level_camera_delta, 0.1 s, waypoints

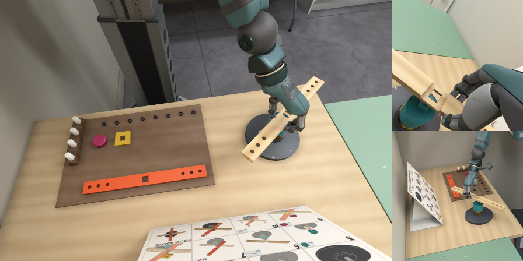R 200 457 300, 2 100 2, 72 0 -69, 30, tips 15 23 124, 23 68 125, 6 68 125. Base. Camera 605, -4 86 52, 100 5 0

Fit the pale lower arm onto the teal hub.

R503501501500501499485t503530490i498484495m500485493 B500500500
